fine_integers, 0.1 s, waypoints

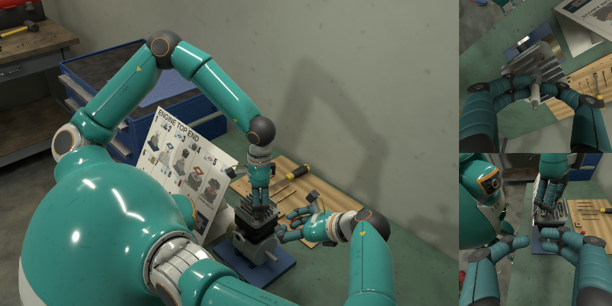R 319 -217 288, -7 83 -56, 100 7 -1, 16, tips 0 -17 129, 12 16 130, -12 16 131. L 362 -80 230, 1 0 -100, 57 82 1, 13, tips 0 16 130, 12 -14 130, -12 -14 131. Base. Camera -235 -659 1017, 52 61 -60, 76 -65 0
31928,-21678,28759,-15643,-16702,-8174,1553,0,-1693,12923,1152,1552,13030,-1151,1586,13054,36210,-7978,22988,9313,29863,71,1270,0,1589,12978,1151,-1380,13049,-1152,-1402,13065,0,0,0

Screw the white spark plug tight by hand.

31925,-21753,28719,-15709,-16606,-8098,1567,0,-1770,12933,1151,1586,13019,-1151,1596,13047,36128,-7975,23088,4933,30898,101,882,0,1789,12978,1151,-880,13049,-1151,-902,13065,-19,3,2
